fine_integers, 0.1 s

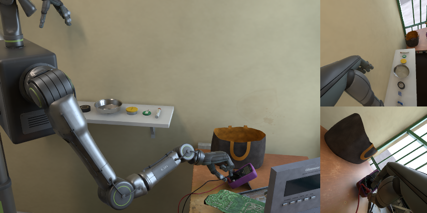R 734 -444 66, 36 -42 -83, 90 -9 44, 7, tips 18 38 148, 19 73 149, 7 52 88, -11 48 78, -26 47 71. L 338 368 661, 0 0 -100, -100 0 0, 114, tips 18 13 147, 25 -124 148, 5 -124 149, -15 -125 145, -33 -123 122. Camera -230 -1247 889, 55 74 -38, 80 -60 0
73393,-44433,6613,19681,16287,190,655,1795,3812,14799,1874,7328,14915,741,5165,8820,-1147,4830,7809,-2571,4704,7052,33776,36753,66078,22199,-22208,-21,11420,1790,1259,14701,2508,-12408,14842,479,-12449,14910,-1494,-12533,14464,-3344,-12295,12239

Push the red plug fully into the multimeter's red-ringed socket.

73413,-44468,6638,19671,16317,165,656,1818,3798,14798,1865,7345,14911,756,5175,8771,-1147,4835,7798,-2471,4603,7051,33781,36753,66061,22192,-22206,-42,11420,1790,1259,14701,2508,-12408,14842,479,-12449,14910,-1494,-12533,14464,-3344,-12295,12239
